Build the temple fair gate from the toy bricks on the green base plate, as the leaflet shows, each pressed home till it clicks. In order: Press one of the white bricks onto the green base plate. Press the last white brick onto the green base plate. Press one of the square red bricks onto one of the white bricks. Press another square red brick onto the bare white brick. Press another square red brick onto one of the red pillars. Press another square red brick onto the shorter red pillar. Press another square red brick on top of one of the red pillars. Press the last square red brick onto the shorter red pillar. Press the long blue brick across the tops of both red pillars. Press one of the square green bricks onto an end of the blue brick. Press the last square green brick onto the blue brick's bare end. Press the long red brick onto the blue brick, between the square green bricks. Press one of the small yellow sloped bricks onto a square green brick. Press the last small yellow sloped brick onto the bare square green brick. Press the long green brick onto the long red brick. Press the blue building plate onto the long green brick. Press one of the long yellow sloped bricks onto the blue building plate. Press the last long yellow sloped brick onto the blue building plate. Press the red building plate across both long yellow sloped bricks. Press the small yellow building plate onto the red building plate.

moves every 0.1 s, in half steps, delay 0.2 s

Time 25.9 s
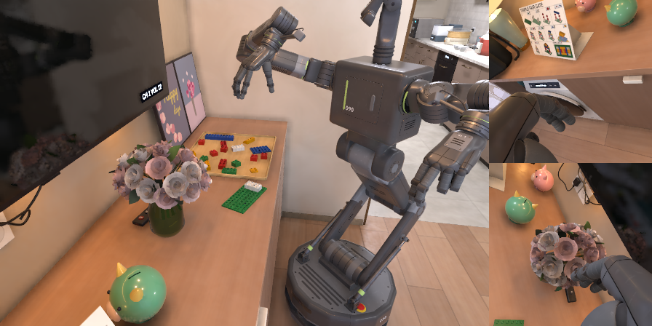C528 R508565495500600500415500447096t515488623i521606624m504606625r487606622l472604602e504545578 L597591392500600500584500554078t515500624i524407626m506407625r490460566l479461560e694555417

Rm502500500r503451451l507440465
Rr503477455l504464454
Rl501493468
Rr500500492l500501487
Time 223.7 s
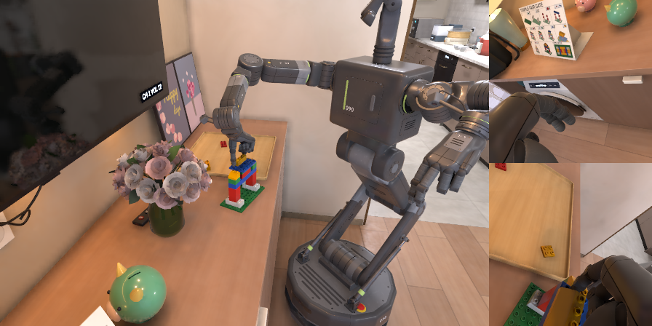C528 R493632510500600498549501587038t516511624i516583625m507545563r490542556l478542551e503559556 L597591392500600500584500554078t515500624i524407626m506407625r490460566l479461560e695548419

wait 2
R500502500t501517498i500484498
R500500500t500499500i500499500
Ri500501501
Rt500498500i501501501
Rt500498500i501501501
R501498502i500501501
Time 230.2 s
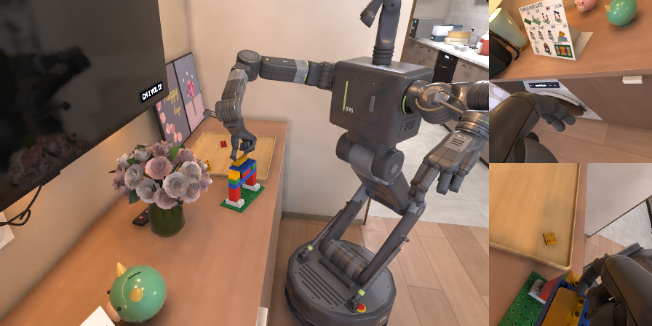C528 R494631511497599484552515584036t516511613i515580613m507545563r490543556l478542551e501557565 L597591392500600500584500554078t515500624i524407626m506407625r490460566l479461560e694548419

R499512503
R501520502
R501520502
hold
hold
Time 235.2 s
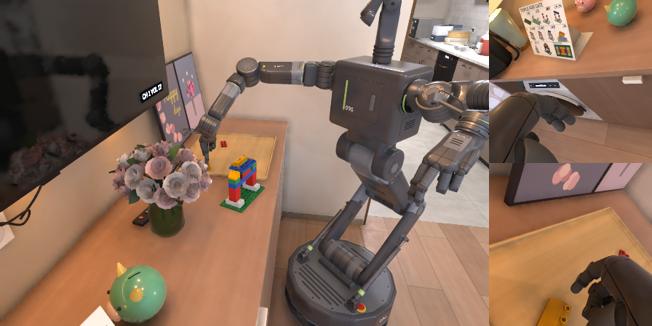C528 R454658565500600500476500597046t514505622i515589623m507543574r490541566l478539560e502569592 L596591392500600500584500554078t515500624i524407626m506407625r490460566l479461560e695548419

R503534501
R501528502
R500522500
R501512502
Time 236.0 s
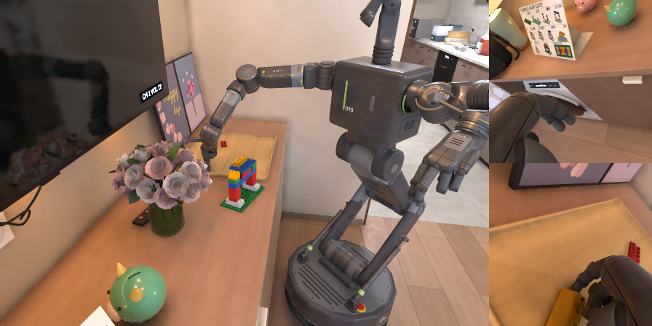C528 R455667566500600500476500597046t514505622i515589623m507543574r490541566l478539560e502576591 L596591392500600500584500554078t515500624i524407626m506407625r490460566l479461560e694548419

Rt500504493
Rt500505491i500496492
Rt500506501i500495501
Rt501515502i502484501m500500498r500500497l501501498
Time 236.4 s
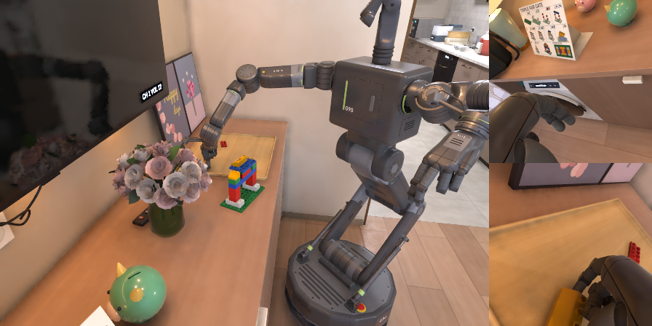C528 R455667566500600500476500597040t515509616i515585616m507543574r490541566l478539560e502576591 L596591392500600500584500554078t515500624i524407626m506407625r490460566l479461560e694548419

Rt502525500i503474498m500500497
Rt502528496i503472494m500500497r500500497l501500497
Rt502529493i503473491m500500497r500500497l500500498
R500498500m500500497l500500498
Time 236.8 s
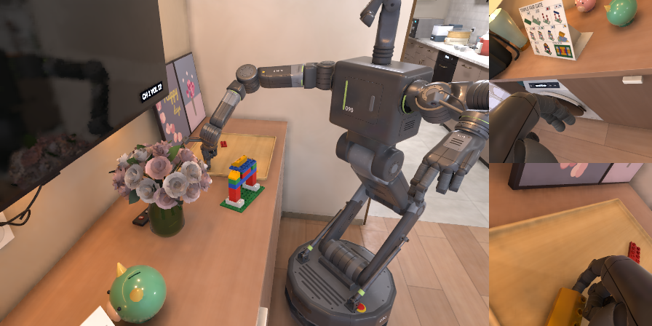C528 R455667566500600500476500597038t515510618i515582617m507543572r490541563l479540558e502576591 L596591392500600500584500554078t515500624i524407626m506407625r490460566l479461560e694548419

R500496500m500500497r500500497l500500498
R500494500m500500497l501501498
R500492500m500500497r500501497l501501498
R500488500
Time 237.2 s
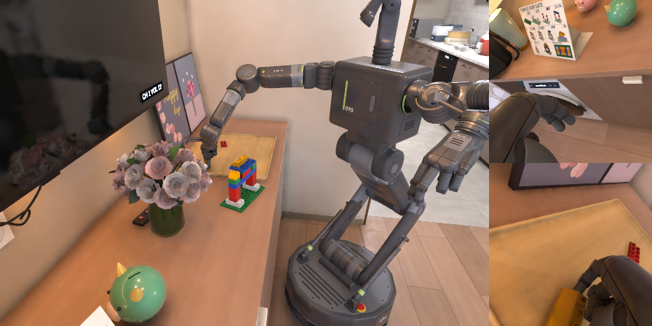C528 R454667565500600500476500597037t515510617i515582617m507543568r490540560l479540555e502576591 L596591392500600500584500554078t515500624i524407626m506407625r490460566l479461560e694548419

R500486500m500500497r500501497l500500498
R501490502
hold
Rm500501499r500501499l500501499
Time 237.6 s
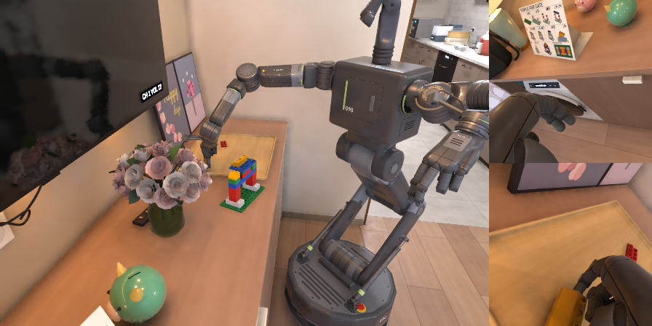C528 R454665565500600500476500597037t515510617i515582617m507543564r490541557l479541552e503575591 L596591392500600500584500554078t515500624i524407626m506407625r490460566l479461560e694548419

R500498500
hold
R500484500
R500456500
R501438497500492500500
R503436497500476500500
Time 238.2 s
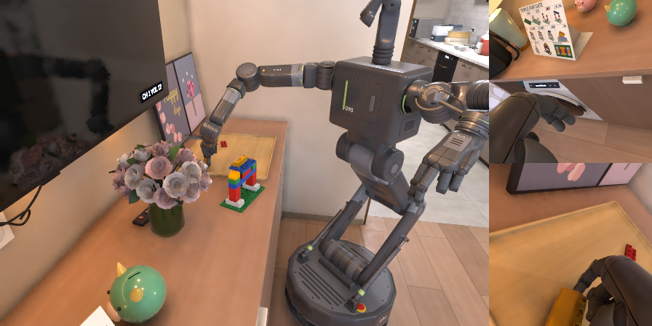C528 R455664566500600500476500597038t515511617i515582617m507544563r490542556l478541551e503574592 L596591392500600500584500554078t515500624i524407626m506407625r490460566l479461560e694548419

R506444494500464500500
R509446491500460500500
R512450485500460500500
R515452482500460500500
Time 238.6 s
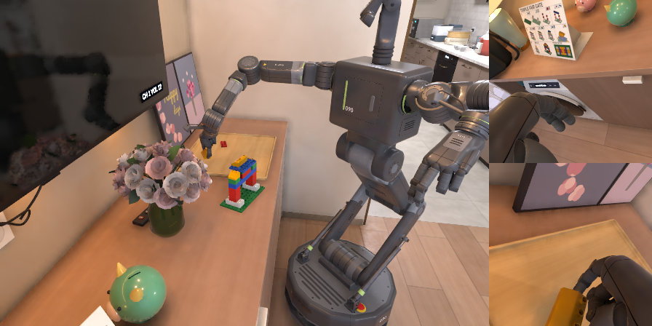C528 R455652565500600500462500593038t515510617i515582617m507544563r490542556l478541551e504567598 L596591392500600500584500554078t515500624i524407626m506407625r490460566l479461560e694548419

R520456477500460500500
R522460472500460500500
R523462467500458500500
R525466466500458500500
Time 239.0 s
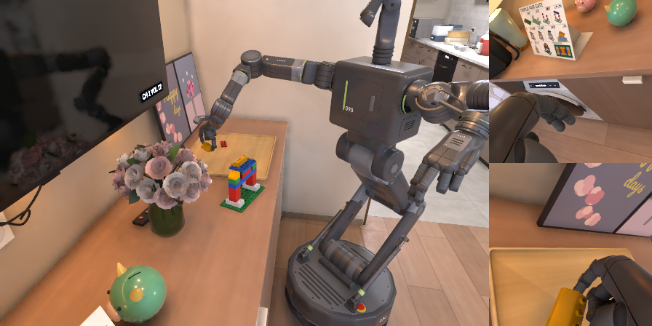C528 R458642561500600500438500579038t515510617i515582616m507544563r490542556l478541551e507563605 L597591392500600500584500554078t515500624i524407626m506407625r490460566l479461560e694548419

R527470466500460500500e510486518
R528472465500460500500e508484512 Le498496501
R530472463500460500500
R528474463499460498500
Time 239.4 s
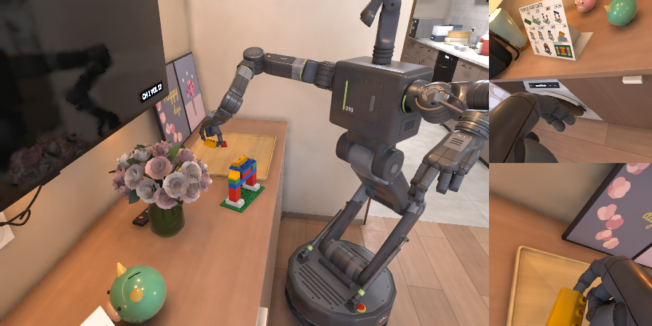C528 R463635554500600500418500557038t515510617i515582616m507544563r490542556l478541551e509560610 L597591392500600500584500554078t515500624i524407626m506407625r490460566l479461560e695548419

R527470461499460498500
R528472463500460500500
R528472463500458500500
R528474463500458500500
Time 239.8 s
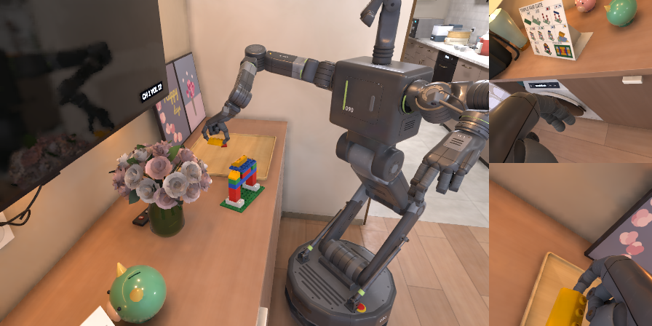C528 R469629546500600500405500532038t515510617i515582616m507544563r490542556l478541551e511558612 L597591392500600500584500554078t515500624i524407626m506407625r490460566l479461560e694548419

R529474461499460498500
R530478463499460498500
R529480461498460501500
R531482460498460501500e503490503
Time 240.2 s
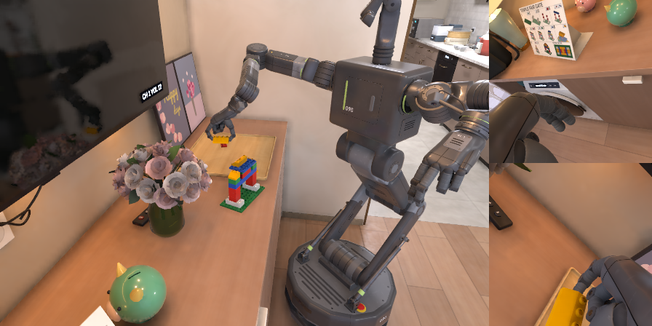C528 R475624539500600501400500503038t515510617i515582616m507544563r490542556l478541551e512556614 L597591392500600500584500554078t515500624i524407626m506407625r490460566l479461560e694548419

R530484458500460500500e500484494
R532488458499458498500e499490492
R532492458499460498500
R532494458500460500500
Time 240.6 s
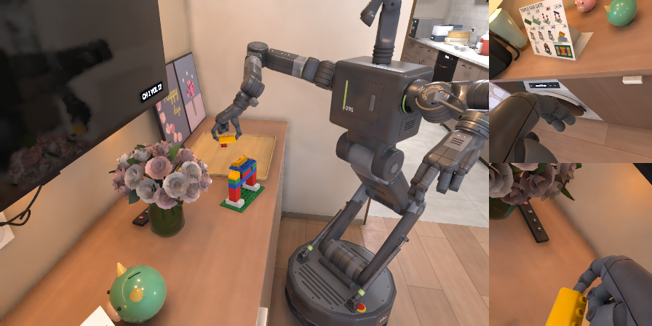C528 R482620530499600500403499475038t515510617i515582616m507544563r490542556l478541551e512554614 L597591392500600500584500554078t515500624i524407626m506407625r490460566l479461560e694547419

R532498458500460500500
R532502458499458498500
R532502458499460498500
R530504458498460501500
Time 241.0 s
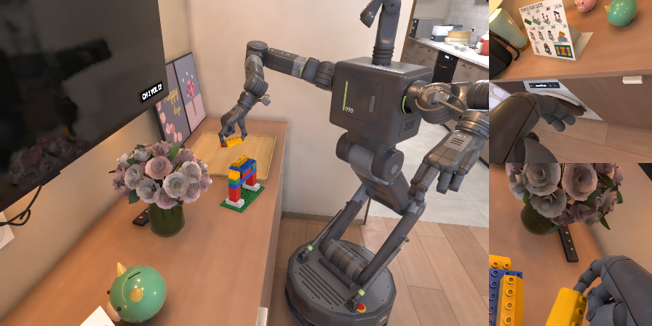C528 R488619522500600501414500448038t515510617i515582616m507544563r490542556l478541551e511553612 L597591392500600500584500554078t515500624i524407626m506407625r490460566l479461560e694548420

R532506458498460501500
R530510458500460500500e489492479
R528516463499464498500e489496472
R523526469499472498500e488502477
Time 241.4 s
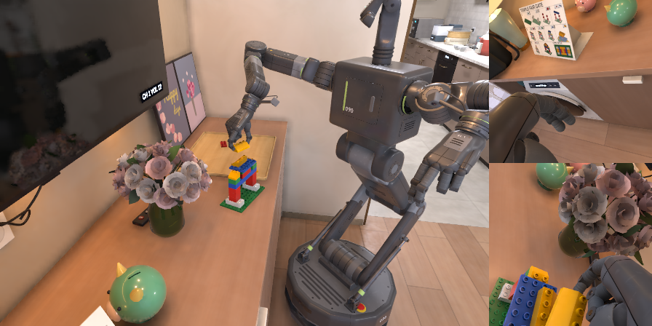C528 R495620513499600500433500426038t515510617i515582616m507544563r490542556l478541551e510553608 L597591392500600500584500554078t515500624i524407626m506407625r490460566l479461560e694548420

R516528480499482498500e490506478
R508514491498490501500e496504489
Re501500502
R499498503
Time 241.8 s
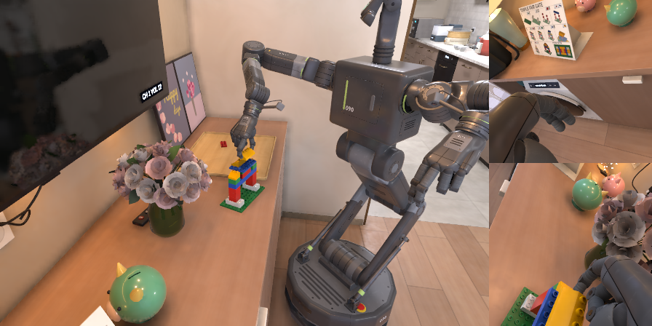C528 R500625506500600501449501414038t515510617i515582616m507544563r490542556l478541551e507553602 L597591392500600500584500554078t515500624i524407626m506407625r490460566l479461560e695547419

hold
hold
hold
R500512500504502505500
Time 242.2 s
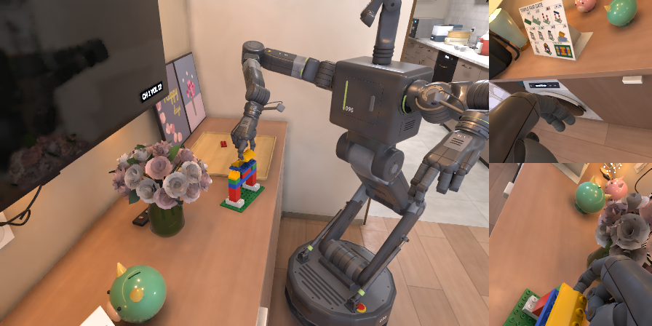C528 R501625506500600500451499413038t515510617i515582616m507544563r490542556l478541551e507553603 L597591392500600500584500554078t515500624i524407626m506407625r490460566l479461560e694548419

R503526501505502509500
R503530501505502509500
R500526500504500507500
R496516501502500506500
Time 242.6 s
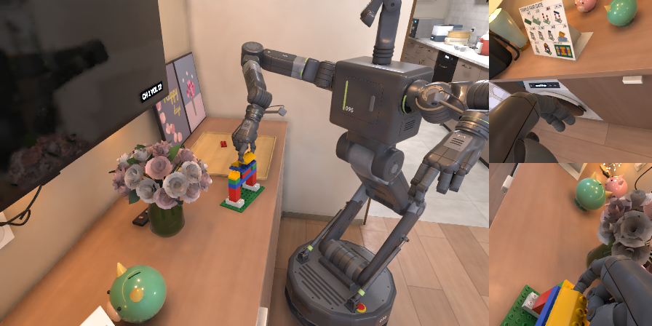C528 R501629506496600502450500413038t515510617i515582616m507544563r490542556l478541551e506554601 L597591392500600500584500554078t515500624i524407626m506407625r490460566l479461560e694548420

R495510504
R496504508
hold
hold
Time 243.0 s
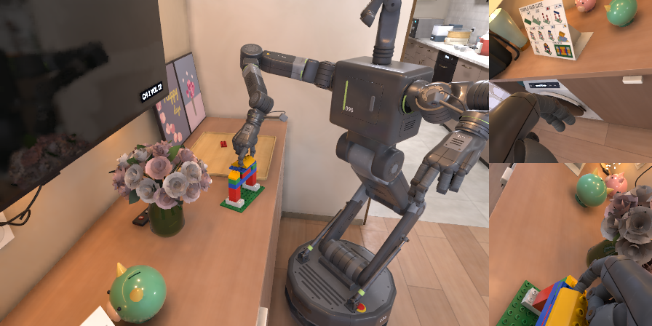C528 R500632506493600503450499414038t515510617i515582616m507544563r490542556l478541551e506556599 L597591392500600500584500554078t515500624i524407626m506407625r490460566l479461560e694548419

R498500501
R497500497
R496500495
R497500499
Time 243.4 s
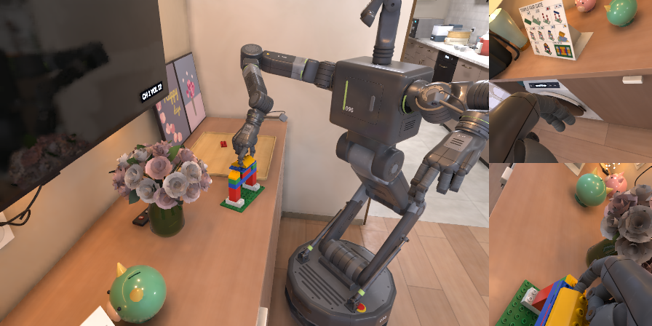C528 R500632507493600503450499414038t515510617i515582616m507544563r490542556l478541551e506556600 L597591392500600500584500554078t515500624i524407626m506407625r490460566l479461560e694548420

hold
R501502504
R501504504
R501504502
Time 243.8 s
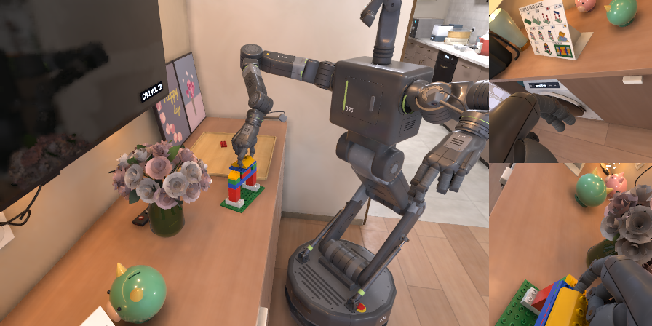C528 R500632506493600503450499413038t515510617i515582616m507544563r490542556l478541551e506556599 L597591392500600500584500554078t515500624i524407626m506407625r490460566l479461560e694548419

hold
hold
R499512503
R499520503
R499520504
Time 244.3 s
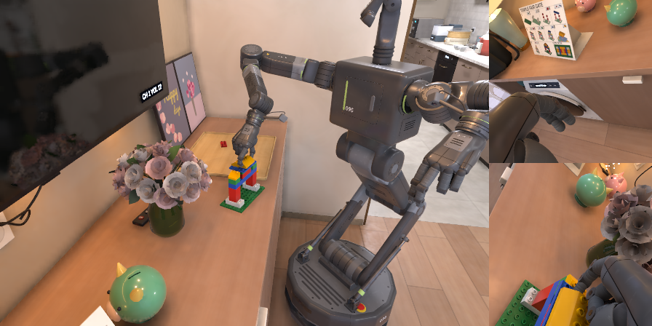C528 R500632506492600503450499414038t514510616i514582616m507544563r490542556l478541551e505556599 L597591392500600500584500554078t515500624i524407626m506407625r490460566l479461560e694548419

hold
hold
R497522503
R496528506
R496532506
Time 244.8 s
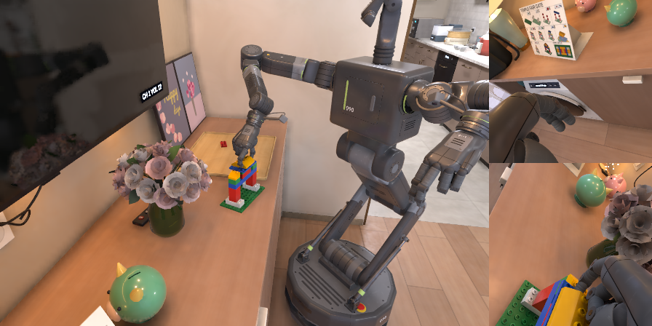C528 R500633506492600503450498414038t514510616i514582615m507544563r490542556l478541551e505557599 L597591392499600500584500554078t515500624i524407626m506407625r490460566l479461560e694548419

R496534506
R496534506
hold
R496532506501500497500t503527497i504475494m500501500r499501499
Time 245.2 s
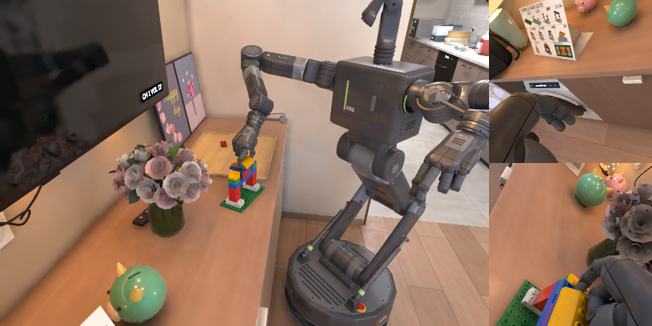C528 R500634506492600503450498414038t514510614i514582615m507544563r490542556l478541551e505558599 L597591392499600500584500554078t515500624i524407626m506407625r490460566l479461560e694548419

hold
hold
R497530509
R497528509
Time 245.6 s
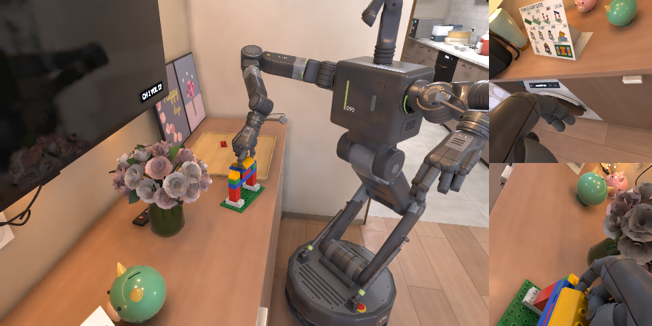C528 R500634506493600503450499414038t514510614i514581615m507545563r490543556l478542551e505557598 L597591392499600500584500554078t515500624i524407626m506407625r490460566l479461560e694548419

R497524509
R497520509
hold
hold
R499524509503500501500
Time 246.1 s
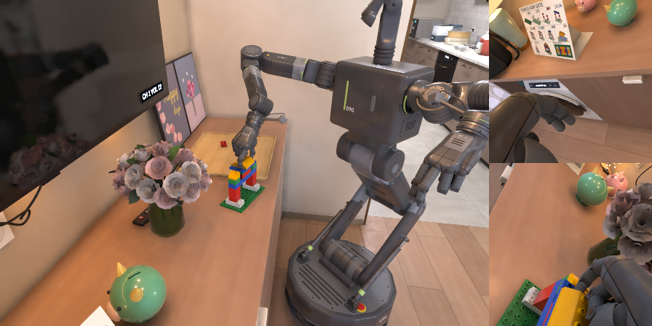C528 R500634506493600503450499414038t514510614i515582615m507545563r490543556l478542551e505557599 L597591392499600500584500554078t515500624i524407626m506407625r490460566l479461560e694548419

R498526507503500503500
R498528507503500503500
R496530508503500503500
hold
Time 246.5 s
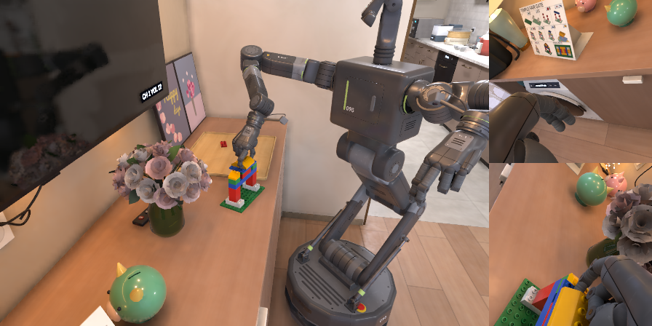C528 R500634506491599504450499414038t514510614i515582615m507545563r490543556l478542551e505558599 L597591392499600500584500554078t515500624i524407626m506407625r490460566l479461560e694548419

hold
R497530509503502497500
R497530509507502496500
R496530508509504495500
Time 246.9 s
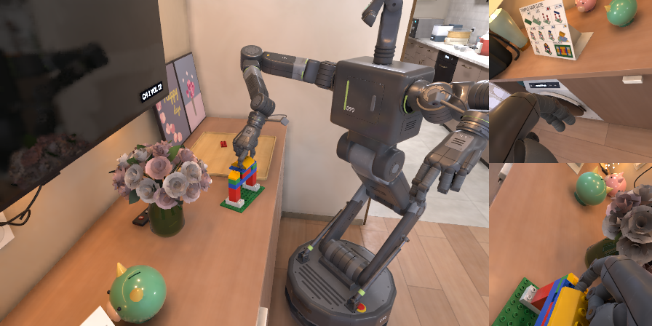C528 R500634506489599505450499414038t514510614i514582615m507545563r490543556l478542551e505558598 L597591392499600500584500554078t515500624i524407626m506407625r490460566l479461560e694548419

R496530508507504496500
R497530509505504496500
hold
hold
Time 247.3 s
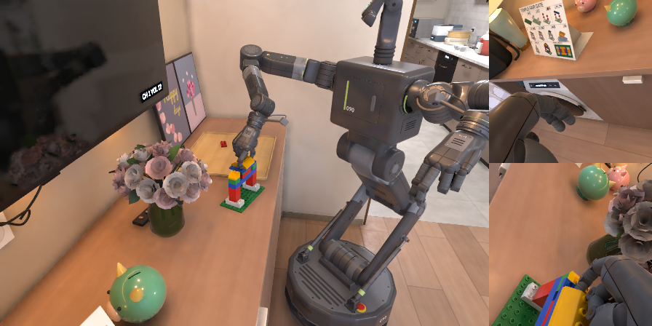C528 R500634506491599508448502415038t513510614i515582614m507545563r490543556l478542551e504557596 L597591392499600500584500554078t515500624i524407626m506407625r490460566l479461560e694548419

R497516505503500497500t503521498i503481497
R500504500t501507500i501493500
R499502498t500500501i500500501
R500502500t500499502i500501503
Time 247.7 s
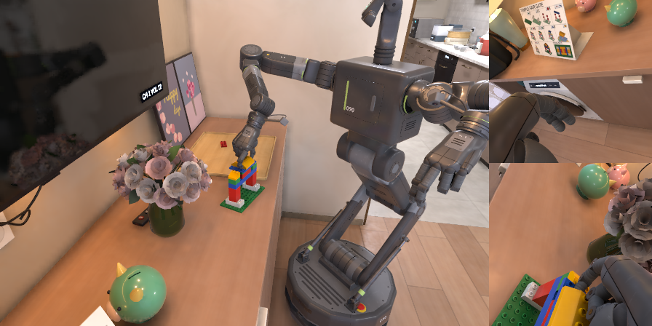C528 R500634506491599509448503415039t514510615i515582615m507545563r490543556l478542551e504556596 L597591392499600500584500554078t515500624i524407626m506407625r490460566l479461560e694548419

R500500500t500499503i500502504
R501498502t500500503i500503505
R499496503t500498506i500507509m500499502r500499501l500499501
R499496503t498494507i500511508m500499505r500499502l501498503
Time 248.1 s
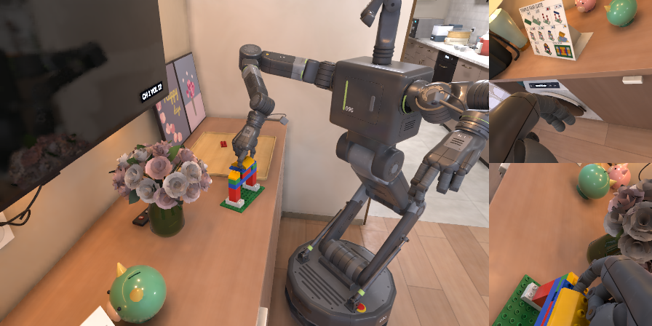C528 R500633506492599509448504415042t513506617i515582617m507545563r490543556l478542551e504556595 L597591392499600500584500554078t515500624i524407626m506407625r490460566l479461560e694548420

R499500503t502495505i501513506m500498507r500498506l501498505
Rt503497502i501512501m500499507r500499504
Rt504499500m500500506
R496500501t501499500r500498503l500500502
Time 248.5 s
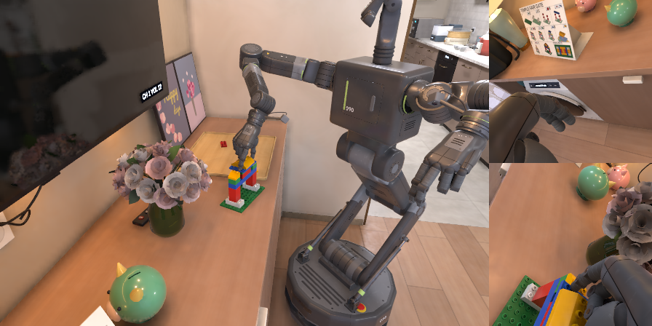C528 R500632506492599509448504415053t513501624i515595627m507543569r490541560l479539555e504555596 L597591392499600500584500554078t515500624i524407626m506407625r490460566l479461560e695548420

R498500501t500501500i500501500r500499505l500500504
R500498500497500497500t500507501i500494501m500500499r500500503l500500502
R501494502493498492500i500493501m500500498r500501500l501500500
R499492503488496489500m500500497r500501498l501500498
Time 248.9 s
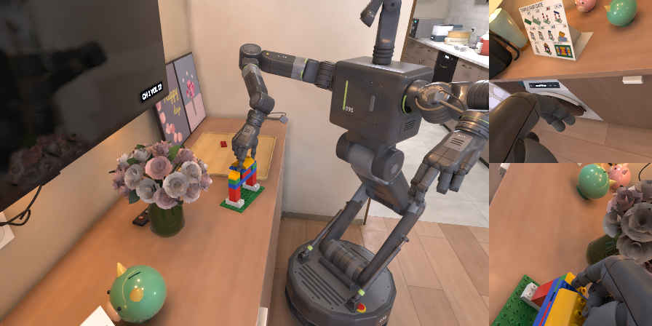C528 R500632506492599510448504415055t515501625i516598626m507544574r490539565l478539559e504555595 L597591392500600500584500554078t515500624i524407626m506407625r490460566l479461560e694548420

R497494503485496488500t500504500i500496500
R499498503489498491500
Rt500504500i500497500r500500499l500501499
R498502501t500506500i500495500m500500499r500501498l500501498
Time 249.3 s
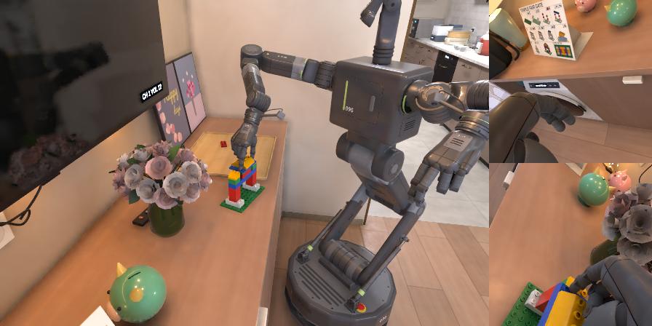C528 R500631506499600502450501414044t516507625i516590627m507544571r490541563l479539557e506556600 L597591392500600500584500554078t515500624i524407626m506407625r490460566l479461560e694548419

R498504501t500507500i500494500m500500498
R498506501t500508499i500493500
R499508503t500510499i500493500
R499510503t501511499i501491500
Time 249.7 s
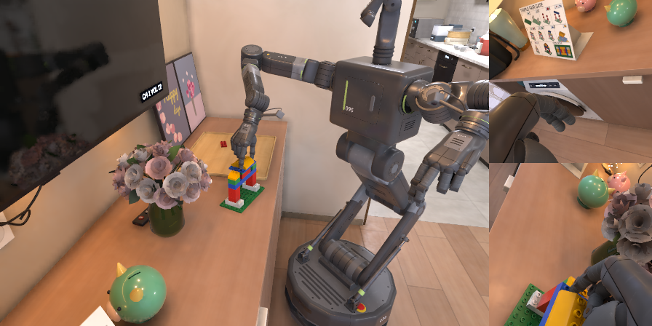C528 R500631506500600500450500414041t515509625i515586627m507544569r490541561l479540555e506557601 L597591392499600500584500554078t515500624i524407626m506407625r490460566l479461560e694548420

R499512503t501510499i501493500r500500499
Rt501507499i501495499
Rt501508499i501494500
Rt501510498i501491500
Rt501512496i501489500
hold
R498510501501500497500t502513497i501487499m500500499l500500499
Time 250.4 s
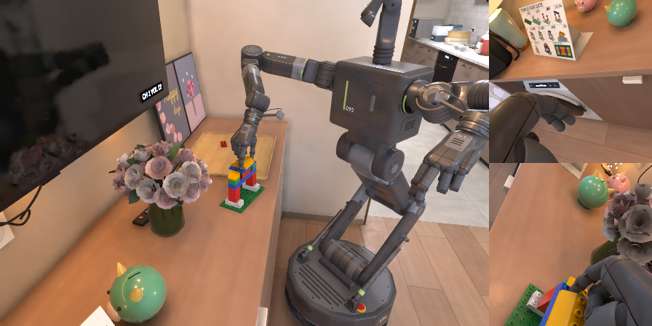C528 R500632506499600500450500413040t515510624i515586626m507544569r490541560l479540555e506557601 L597591392499600500584500554078t515500624i524407626m506407625r490460566l479461560e694548419

R498502501t501513497i501485499e499492492
R496496499t501513497i501483499
Rt501514497i501481499m500500499r500501499
R497498499t501514497i502480499
